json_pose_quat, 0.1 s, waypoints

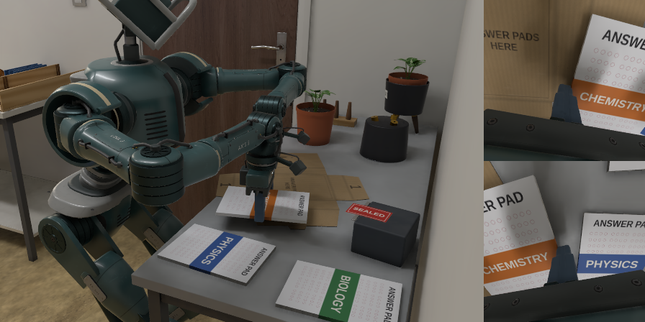R 402 -79 53, 0 -3 -100, 20 -98 3, 0. L 366 82 49, 1 0 -100, 22 -98 0, 0. Base. Camera 729 -953 569, -36 85 -38, 92 39 1
{"right": {"position": [0.402, -0.079, 0.053], "rotation": [0.015, 0.995, 0.102, -0.001], "gripper": 0.000}, "left": {"position": [0.366, 0.082, 0.049], "rotation": [0.001, -0.994, -0.111, -0.005], "gripper": 0.000}, "base": [0.000, 0.000, 0.000]}

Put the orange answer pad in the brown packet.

{"right": {"position": [0.408, 0.003, 0.051], "rotation": [0.004, 0.995, 0.099, 0.002]}, "left": {"position": [0.363, 0.151, 0.048], "rotation": [-0.007, -0.994, -0.106, -0.006]}, "base": [-0.001, 0.000, 0.000]}
